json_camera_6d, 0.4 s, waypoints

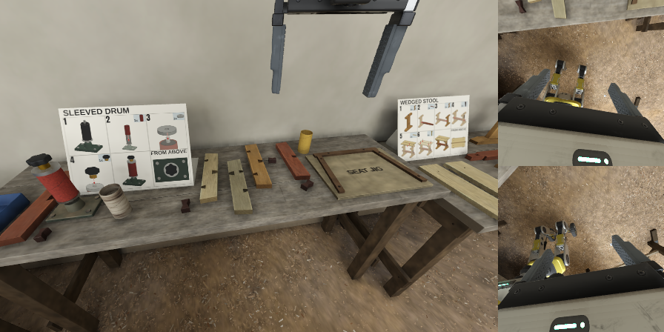R 389 -6 86, 0 81 59, 99 8 -11, 110. L 97 -107 247, 0 81 59, 99 8 -11, 110. Base. Head 8 36. Camera 1261, 0 -81 -59
{"right": {"position": [0.389, -0.006, 0.086], "rotation": [0.141, -0.582, 0.801, 0.990, 0.083, -0.113], "gripper": 0.110}, "left": {"position": [0.097, -0.107, 0.247], "rotation": [0.141, -0.582, 0.801, 0.990, 0.084, -0.113], "gripper": 0.110}, "base": [0.000, 0.000, 0.000], "head": [0.141, 0.629]}

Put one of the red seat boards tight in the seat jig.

{"right": {"position": [0.389, -0.006, 0.086], "rotation": [0.141, -0.582, 0.801, 0.990, 0.082, -0.114], "gripper": 0.110}, "left": {"position": [0.096, -0.108, 0.248], "rotation": [0.140, -0.582, 0.801, 0.990, 0.082, -0.114], "gripper": 0.110}, "base": [0.048, 0.001, 0.061], "head": [0.140, 0.628]}
